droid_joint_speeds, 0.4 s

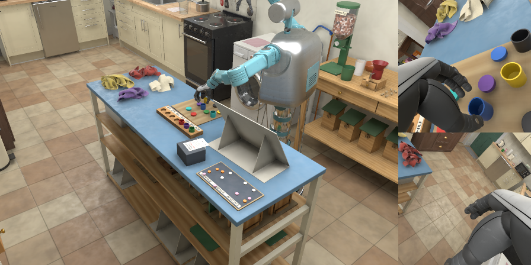R joints 114 38 -55 90 75 -113 44, 489 -231 488, 0 0 -100, 100 0 0, 96, tips 15 -12 123, 21 106 124, 4 106 125. L joints 85 94 -107 131 33 -52 74, 373 412 66, 0 0 -100, -97 -26 0, 43, tips 15 -18 124, 24 -76 125, 7 -76 125. Torso joints 369. Base. Camera -790 1971 1090, 51 -67 -55, -79 -61 0

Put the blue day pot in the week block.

[0.00, 0.00, 0.00, 0.00, 0.00, 0.00, 0.00, 0.00, 0.000, 0.000, 0.000, 0.000, 0.000, 0.000, 0.000, 0.000, 0.000, -0.09, -0.07, -0.08, -0.08, -0.18, 0.08, 0.15, 0.55, 0.000, 0.000, 0.000, 0.000, 0.000, 0.000, 0.000, 0.000, 0.000, 0.000, 0.000, 0.000, 0.000]
